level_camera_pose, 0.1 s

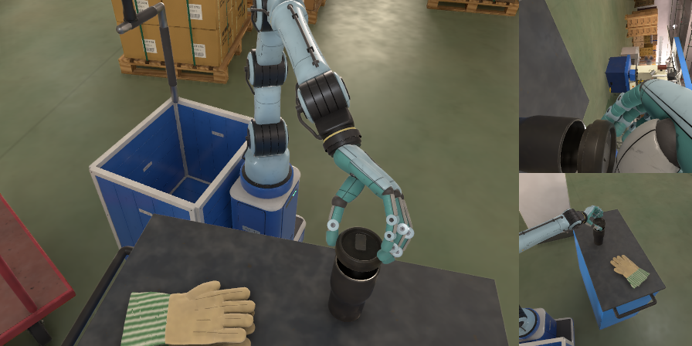R 171 550 420, -26 68 -68, 91 -5 -40, 72, tips 18 11 148, 25 103 149, 5 100 149, -15 94 145, -33 97 130. Camera 745, 0 68 73, 100 0 0
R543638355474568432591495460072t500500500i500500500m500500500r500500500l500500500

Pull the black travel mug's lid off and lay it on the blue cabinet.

R543637355474568432591495460058t501519498i499487499m500493499
